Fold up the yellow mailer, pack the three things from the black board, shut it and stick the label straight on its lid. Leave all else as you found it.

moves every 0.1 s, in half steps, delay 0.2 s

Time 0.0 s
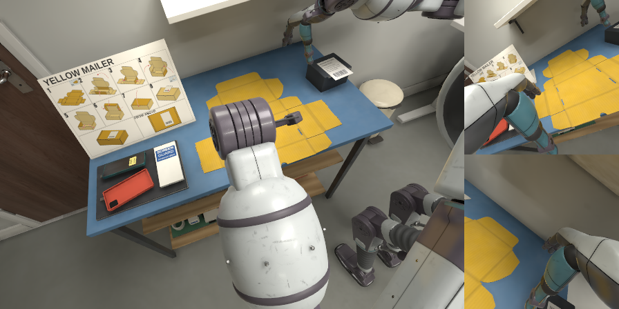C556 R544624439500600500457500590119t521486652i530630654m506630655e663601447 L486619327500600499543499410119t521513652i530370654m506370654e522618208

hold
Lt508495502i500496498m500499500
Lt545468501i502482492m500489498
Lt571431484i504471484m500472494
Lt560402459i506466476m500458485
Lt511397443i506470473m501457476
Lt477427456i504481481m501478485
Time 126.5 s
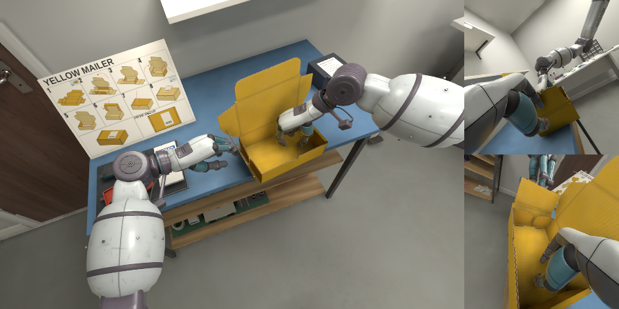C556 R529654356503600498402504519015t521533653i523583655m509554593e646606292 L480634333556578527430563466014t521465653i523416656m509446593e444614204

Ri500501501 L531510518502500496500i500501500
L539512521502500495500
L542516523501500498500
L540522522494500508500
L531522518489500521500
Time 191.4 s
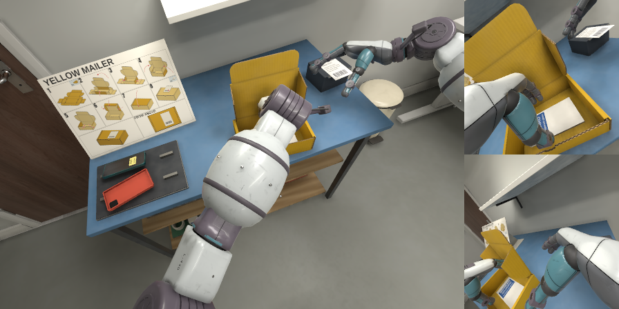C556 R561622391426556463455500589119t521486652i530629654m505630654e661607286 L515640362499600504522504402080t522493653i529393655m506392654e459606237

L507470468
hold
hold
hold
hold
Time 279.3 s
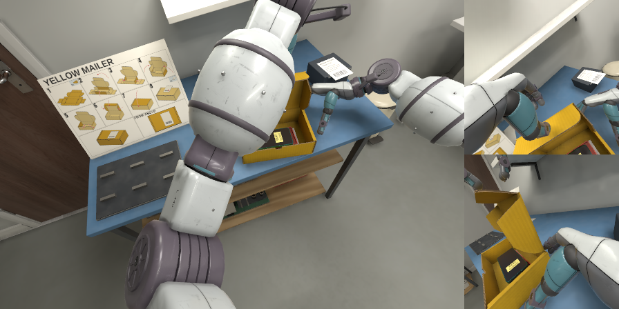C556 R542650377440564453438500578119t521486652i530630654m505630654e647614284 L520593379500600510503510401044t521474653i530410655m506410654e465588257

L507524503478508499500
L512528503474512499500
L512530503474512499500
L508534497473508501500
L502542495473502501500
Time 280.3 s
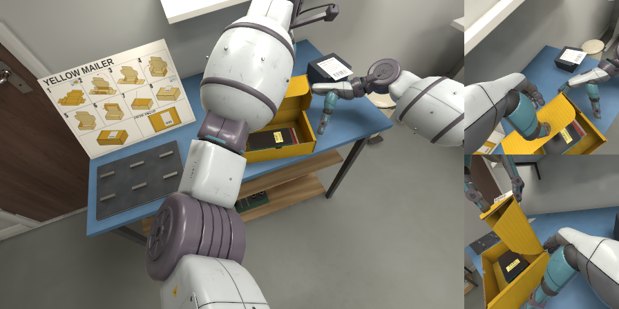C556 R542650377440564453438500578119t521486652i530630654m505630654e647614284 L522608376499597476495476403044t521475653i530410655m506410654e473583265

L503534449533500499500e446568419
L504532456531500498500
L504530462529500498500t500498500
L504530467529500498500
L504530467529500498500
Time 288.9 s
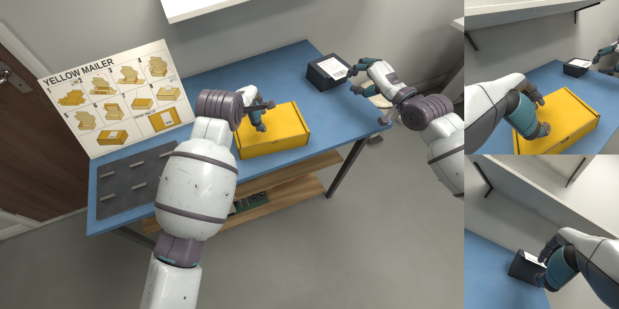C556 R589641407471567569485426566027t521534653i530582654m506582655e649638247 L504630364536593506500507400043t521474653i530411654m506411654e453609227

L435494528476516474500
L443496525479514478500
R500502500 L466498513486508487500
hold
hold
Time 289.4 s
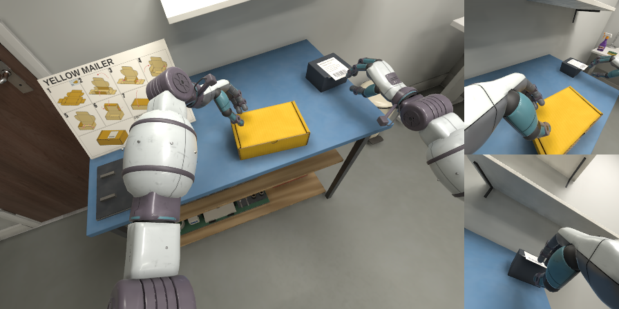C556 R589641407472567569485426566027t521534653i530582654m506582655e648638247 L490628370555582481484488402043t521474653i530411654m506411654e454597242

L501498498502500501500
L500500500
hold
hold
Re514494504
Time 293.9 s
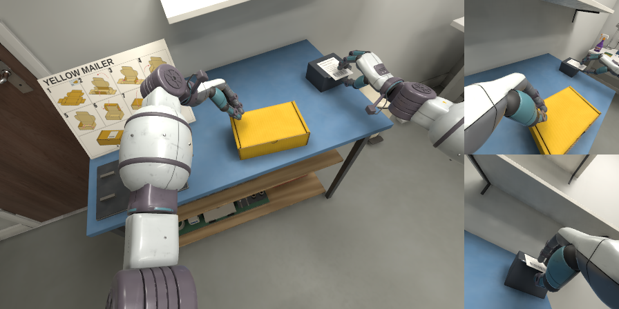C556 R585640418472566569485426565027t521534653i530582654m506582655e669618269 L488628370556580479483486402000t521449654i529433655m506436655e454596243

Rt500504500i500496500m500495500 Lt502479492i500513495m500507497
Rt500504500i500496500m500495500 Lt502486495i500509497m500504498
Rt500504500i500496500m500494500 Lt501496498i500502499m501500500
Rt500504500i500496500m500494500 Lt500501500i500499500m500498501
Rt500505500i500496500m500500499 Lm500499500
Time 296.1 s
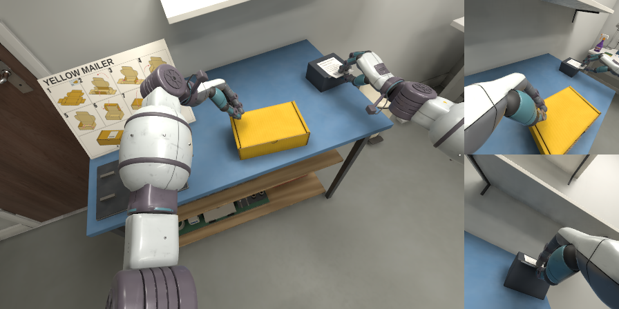C556 R585639418472566569485425565002t521548653i530569654m506573654e669618268 L488628370556580479483486402000t521447653i530432655m506436654e454596243

R498462504 Lt500499499
R498446505
R498434505e537448534
R502420496t500503499e549440533 Lt501498499
R510410482e560438522
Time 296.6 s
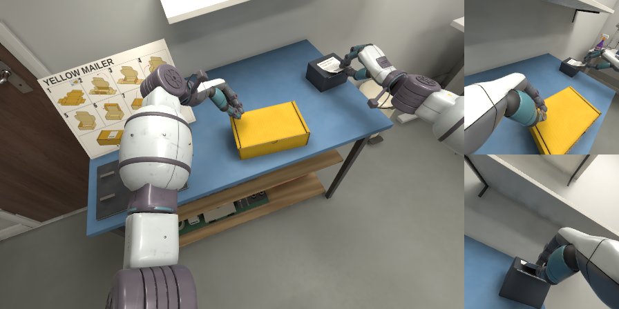C556 R584632419472566569486426565000t522550652i530566654m506570653e672614272 L488628370556580479483486402000t521447653i530432655m506436654e454596243

R510426476e551452509
R507458484e529472504
Re508490501
hold
hold
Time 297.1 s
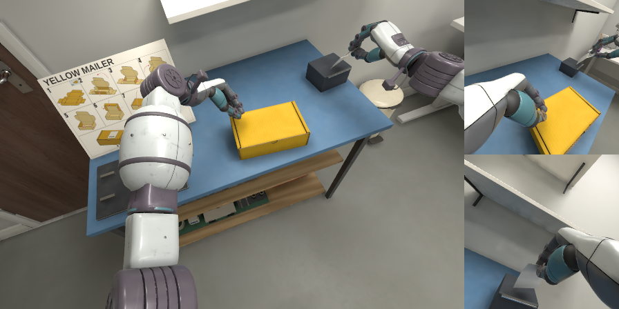C556 R586615415472566569486426565000t521550652i530566654m506570653e683602276 L488628370556580479483486402000t521447652i530432655m506436654e454595244

hold
hold
R467490477502502501500
R433484453505506502500
R408486436507508503500
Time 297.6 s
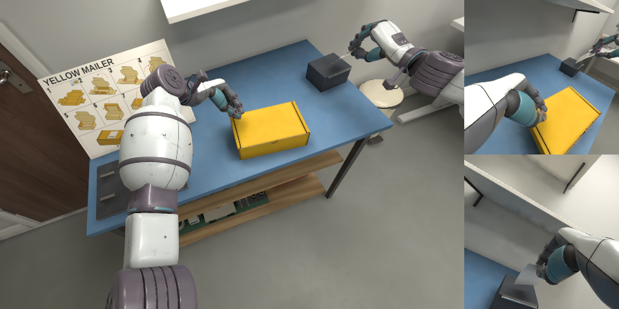C556 R585615416472566569485426565000t521550652i530566654m506570653e683602276 L488628370556580479483486402000t521447652i530432655m506436654e454595243

R408492436510508502500e436564476
R408496436510508502500e432562476
R410500436510510502500e426562474
R408504436510510502500e421562472
R408504436510508502500e419558471
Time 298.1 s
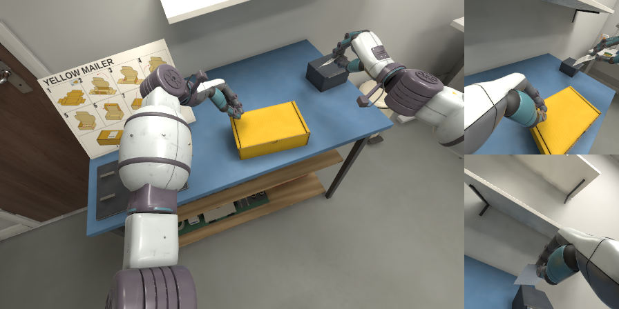C556 R566612402474561575490422561000t521550652i530566654m506570653e671615271 L488628370556580479483486402000t521447652i530432655m506436654e454595243

R408504436508508501500e416554467
R408504436509508504500e414548467
R408506436509508504500e412544466
R410510436510508502500e414540467
R410512436508508501500e412536466
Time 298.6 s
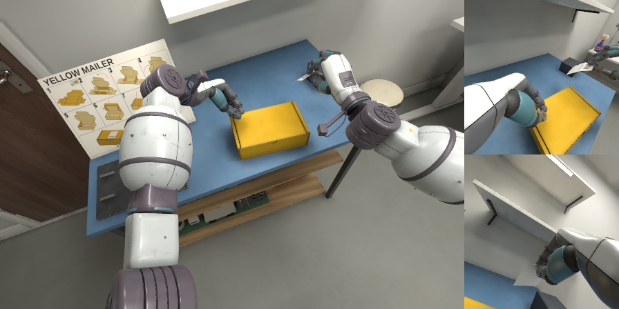C556 R544612386479555581497417556000t521550652i530566654m506570653e651629264 L488628370556580479483486402000t521447652i530432655m506436654e454595243

R410512436508508501500e414530467
R417518441508508501500t501502500e422524468
R430522452508506501500e436518472
R458516471505504502500i500497499e462510483
R485508489
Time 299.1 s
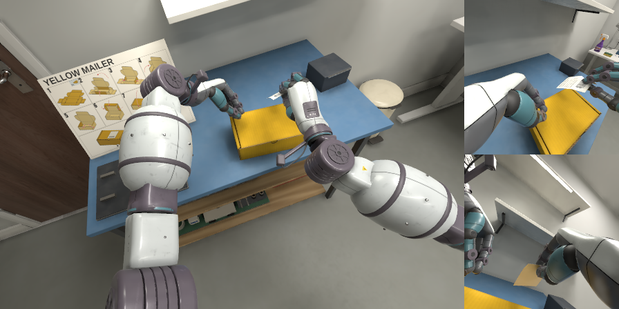C556 R522615371484549586502413550000t521550652i530566654m506570653e630637256 L488628370556580479483486402000t521447652i530432655m506436654e454596243

Rt500503499m500499500
hold
hold
R501510498497506512500i500496499e495498502
R502520495494512524500e486498502
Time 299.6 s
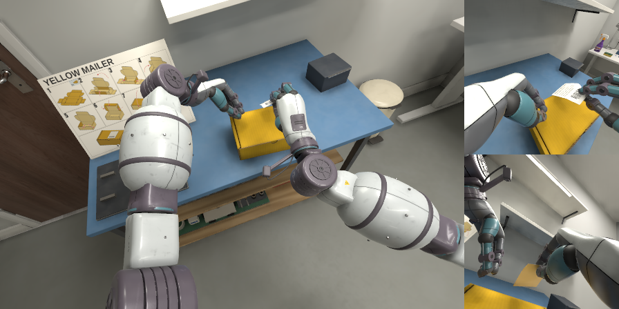C556 R516617367485546587504412547000t521550652i530566654m506570654e625638253 L488628370556580479483486402000t521447652i530432655m506436654e454596243

R503526493493518530500e473504492
R503526493494518528500m500499500
R501526494496512518500
R499526497
R502524501t501504499
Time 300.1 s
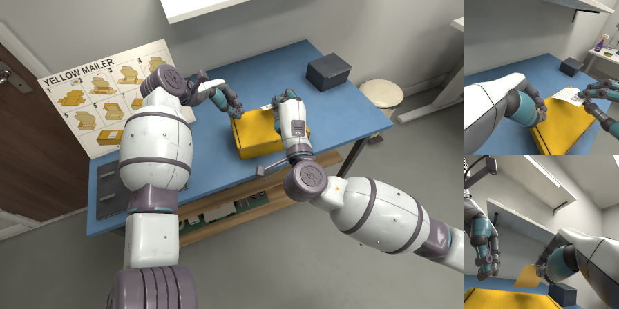C556 R517621366485547587524416549000t521550653i530565654m506570654e620639252 L488628370556580479483486402000t521447652i530432655m506436654e454596243

R501522498
R502524490502500501500m500499499
R503530479506500501500
R503536477506500501500
R504534482506500501500
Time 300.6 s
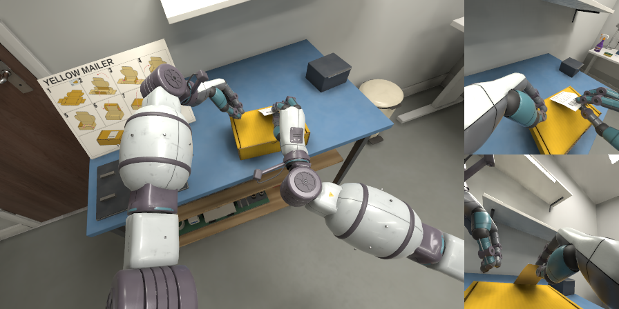C556 R517627365485546587528417549000t522550653i530565654m506569654e619640250 L488628370556580479483486402000t521447652i530432655m506436654e454596243

R503528488
R501524492502500501500
R500514496502500501500
hold
hold
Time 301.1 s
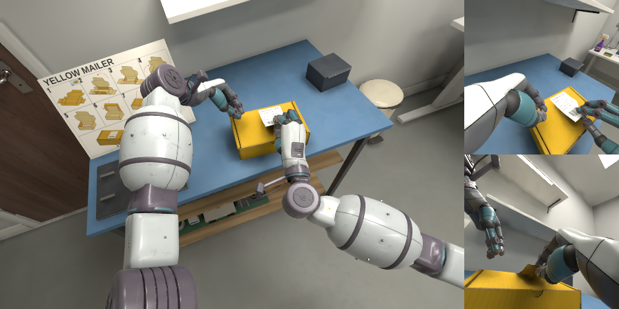C556 R518634361485542589529415545000t522550653i530565654m506569653e621641246 L488628370556580479483486402000t521447652i530432655m506436654e454596243

hold
R504500502498498505500 L537502514500504500500
R505502502498496510500 L573504528500510500500
R505502502 L599506537500514500500
L595506537499512502500
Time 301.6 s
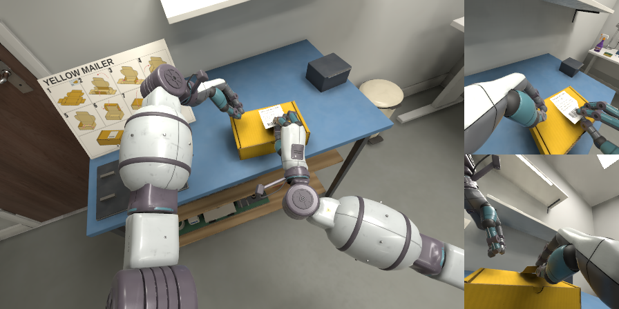C556 R518635360484542589529416545000t522550653i530565654m506569653e621642246 L489628370556580479482486403000t521447652i530432655m506436654e455596244

L580514527e540494533
L557522514500502500500
L527528503
L511530500
L499520502
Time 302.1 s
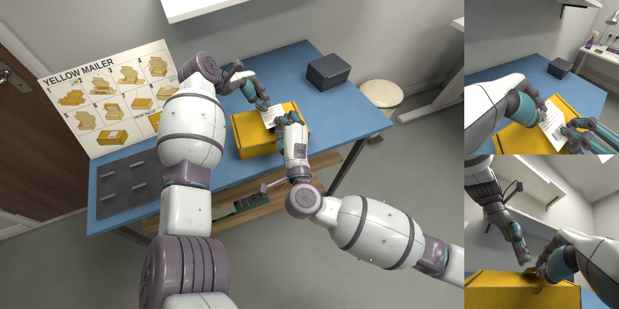C556 R519635361481542589532417546000t522550653i530565654m506570653e622642246 L511631377554580474474486404000t521447652i530432655m506436654e467594254

hold
hold
hold
hold
L500502500
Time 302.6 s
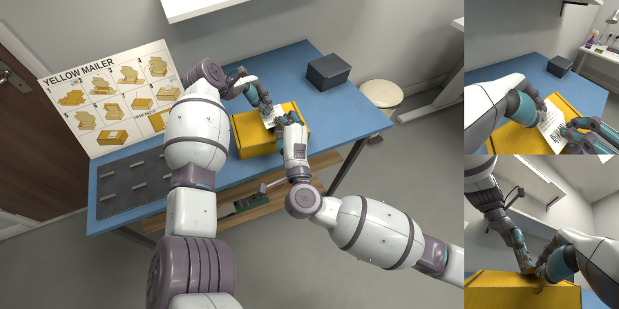C556 R518635361481542589532417546000t522550653i530565654m506570653e622642246 L512635378554580474475486404000t521447652i530432655m506436654e468595254

Rt500503499m500498499 L500508500
L500512500
L500514500
Rt500502499i499498499m501499500 L500516500
hold
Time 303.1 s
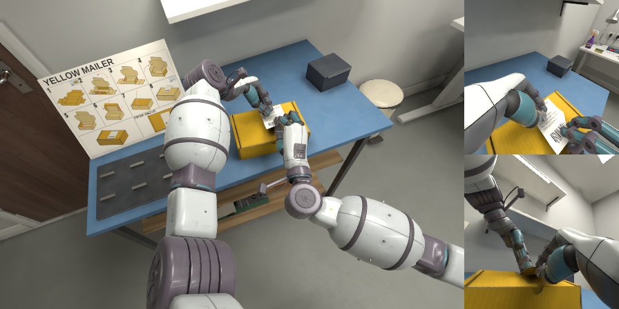C556 R518635361481542589532417546000t522550653i530565654m505569653e622642246 L512636378554580474475486404000t521447652i530432655m506437653e469596254

L499512497
hold
hold
Rt500502500
R499498502t500501500i500499500 L499514497
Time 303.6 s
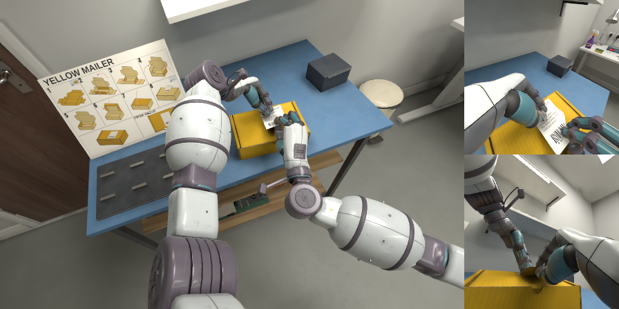C556 R518635361481542589532417546000t521550652i529565654m506569653e622642246 L512636378554580474475487404000t521448653i530432654m506439652e469596254

R499496502t500499500i500501500m500501500
R499496502e506498507
R499496502t500499500i500501500m500502500
R500496500t500499500i500502500
R500498489t500497500i500504500m500503500
R503500479t500492499i500509500m500507500
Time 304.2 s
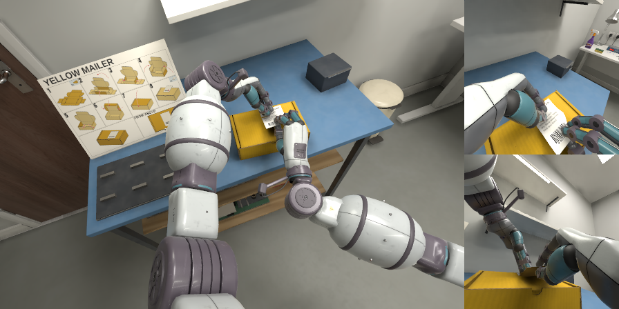C556 R519635361481542589532417546000t521548653i529566654m506570653e623641247 L512636378554580474475487404000t521448653i530432654m506439652e469596254

R504500471t500489500i500510501m500508501
R505496469t500491499i500508501
R506498467t500494500
R507498464t499498499 L497512501
R506498461t499501499
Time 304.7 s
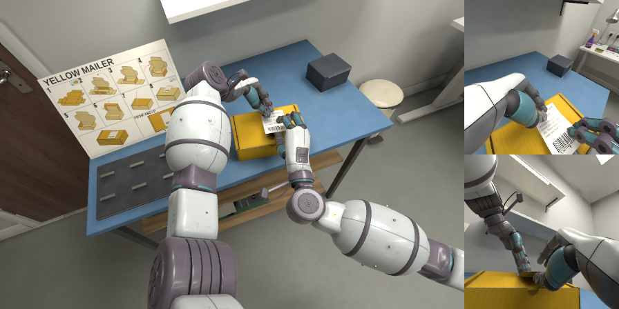C556 R519634356481542589532417546023t522534653i529577654m506579654e624642244 L512637377554580474475486404000t522448653i530432654m506442651e469596254

R505498463t498502499 L498512499
R503498477t499503500
Rt500503501
Rt500503501 L500514500
R499502502 L500516500
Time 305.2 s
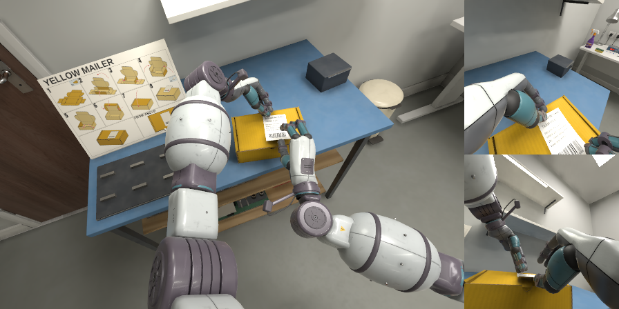C556 R521634348481542589532417546025t521533652i529579655m506579654e627644239 L512637377554580474475486404000t522448653i530432654m506441651e469596254

Rt500501500
Lm499494504
hold
R498502504
hold
R498502504
Lt501497499
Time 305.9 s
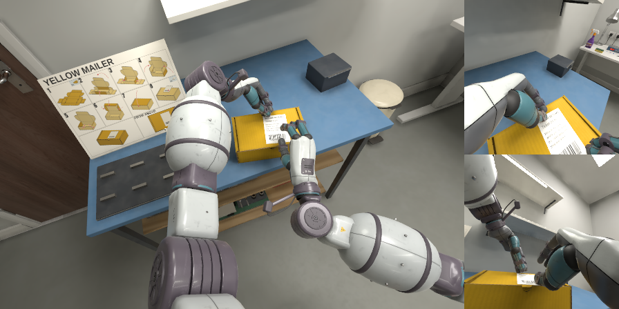C556 R521634348481542589532417546022t521536653i529579655m506579654e627644239 L512637378554580474475486404000t522448653i530432654m506442650e469596254

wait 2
R500498491
R502494481498498499500
R504492480489490495500e528500495
R508490491480482491500e544494504 Lm499493504
R512488499474478489500e550492511
R512488499474478489500e546490514 Lt500498499
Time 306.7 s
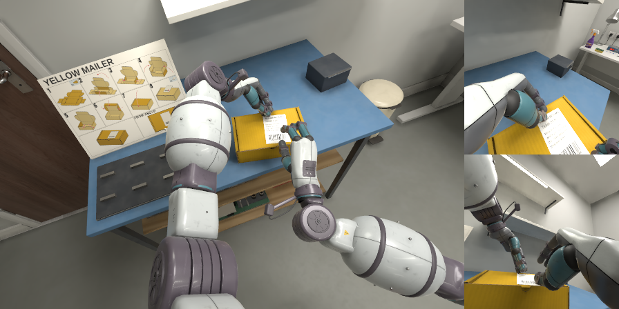C556 R521633345480544587530418549022t521536653i529579655m506579654e629644237 L512637378554580474475486404000t522448653i530432654m506442650e469596254

R510490498474478489500e547488523
R507488499474476489500
R507488499473476488500
R509490500473476486500
R509490500473478486500
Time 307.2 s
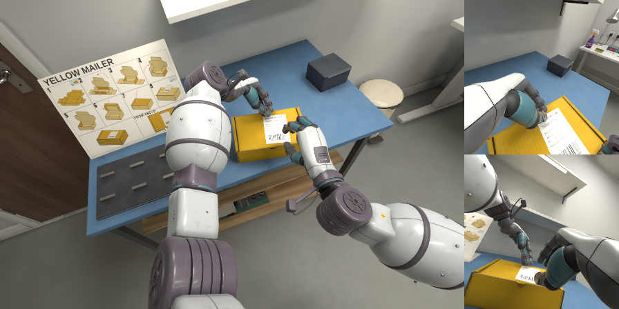C556 R523631344470564570511429569022t521536653i529579655m506579654e641641242 L512637378554580474475486404000t522449652i530432654m506442650e469596254

R506490501472478490500
R499492506468482499500
R496498514464488508500
R491500520459494513500e497478542
R489502519459494515500e495478541
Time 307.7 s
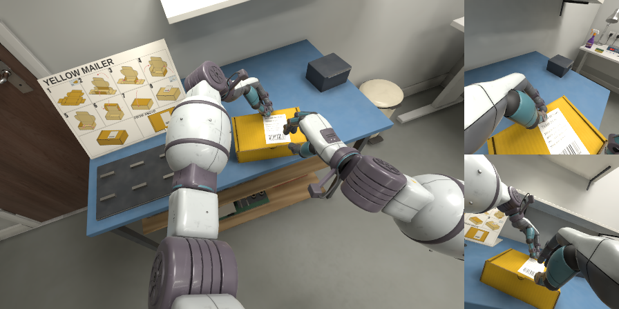C556 R524629342465581547491447584022t521536653i529579655m506580654e649635254 L512637378554580474475486404000t522449652i530432654m506442650e469596254

R489500521460494515500 Lm499494504
R491504520460494515500
R491502520460494515500
R490502522460494515500 Lt500497499
R489504519461494514500
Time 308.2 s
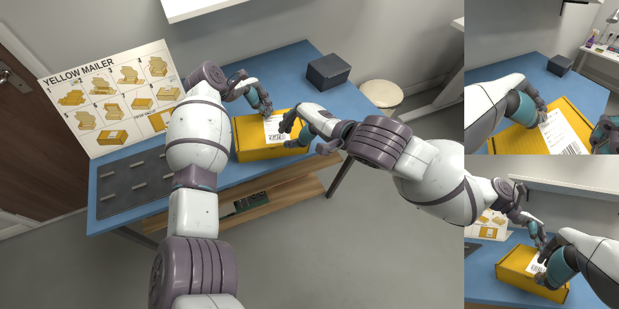C556 R521629345452586516490477597022t521536653i529579655m506580654e648630263 L512637378554580474475486404000t522449652i530432654m506442650e469596254

R489506519464494513500
R492514514474496508500
R496522509
R500526504
R501526503
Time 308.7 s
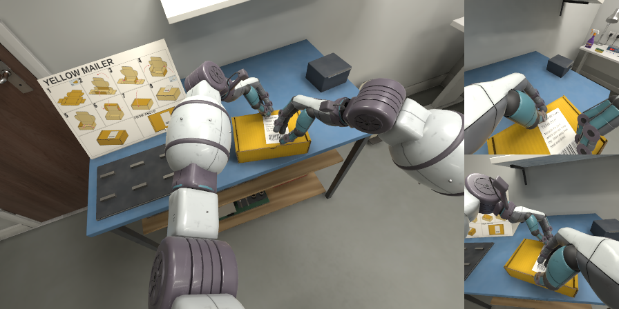C556 R518630348443581487486506599022t521536653i529579655m506580654e644627269 L512637378554580474475486404000t522448652i530432654m506442650e469596254

R499518502
hold
hold
R499502502
hold
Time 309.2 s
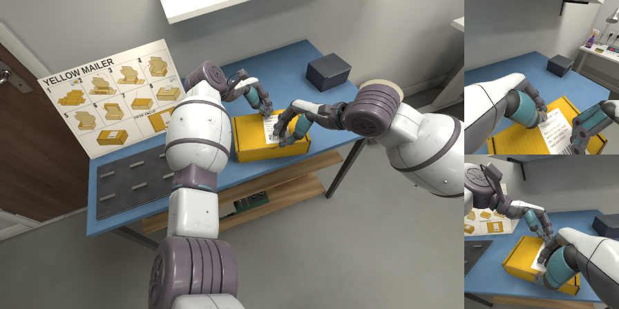C556 R518635348442581487486507599022t521536653i529579655m506580654e645628268 L512637378554580474475486404000t522448652i530432654m506442650e469596254

R499504502
R499508502
R499510502
R499508502
R501506503
R505506502
R507506503
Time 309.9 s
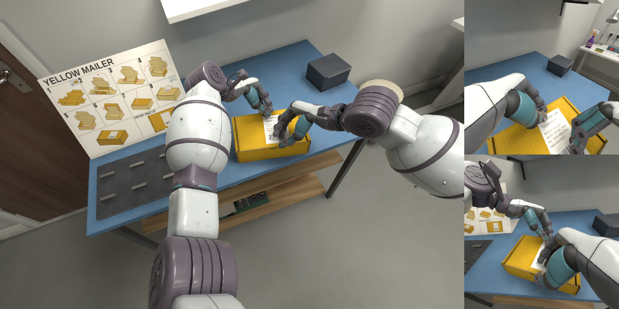C556 R518636348442581487486506599022t521536653i529579655m506580654e645628267 L512637378554580474475486404000t522448652i530432654m506442650e469596254

R507506503
R505504502
hold
Rm499500500
hold
